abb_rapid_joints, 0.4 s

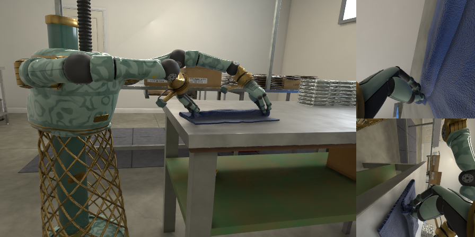R joints 96 4 88 65 -42 -48 -108, 427 148 836, 43 54 -72, -74 67 6, 0, tips 10 35 104, 23 41 105, 3 40 104. L joints 112 9 -46 43 -93 47 67, 602 357 833, 40 40 -82, -76 65 -5, 0, tips 12 -29 106, 19 -41 105, 4 -41 106. Torso joints 502. Camera 785 -483 969, -54 81 -22, 82 56 4
T_ROB_R: MoveAbsJ [95.7,4.3,88.3,64.7,-42.3,-48.0,-108.3], vmax, fine, tool0;
T_ROB_R: g_MoveTo 0.0;
T_ROB_R: Set_thumb [9.5,34.6,104.2];
T_ROB_R: Set_index [22.8,40.8,105.1];
T_ROB_R: Set_middle [3.1,39.7,104.1];
T_ROB_L: MoveAbsJ [112.0,9.0,-46.3,43.1,-93.0,46.9,66.8], vmax, fine, tool0;
T_ROB_L: g_MoveTo 0.0;
T_ROB_L: Set_thumb [12.2,-28.7,105.7];
T_ROB_L: Set_index [19.0,-40.7,105.0];
T_ROB_L: Set_middle [4.4,-41.3,105.7];
Set_torso [501.7];

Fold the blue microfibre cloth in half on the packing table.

T_ROB_R: MoveAbsJ [95.0,4.5,88.1,64.5,-42.4,-48.0,-109.3], vmax, fine, tool0;
T_ROB_R: Set_thumb [14.5,52.2,97.2];
T_ROB_R: Set_index [16.8,30.3,100.4];
T_ROB_R: Set_middle [3.8,35.5,101.8];
T_ROB_L: MoveAbsJ [111.4,8.7,-45.5,43.7,-92.1,45.7,65.3], vmax, fine, tool0;
T_ROB_L: Set_thumb [14.2,-51.5,97.3];
T_ROB_L: Set_index [16.3,-29.9,99.9];
T_ROB_L: Set_middle [3.9,-35.2,102.3];
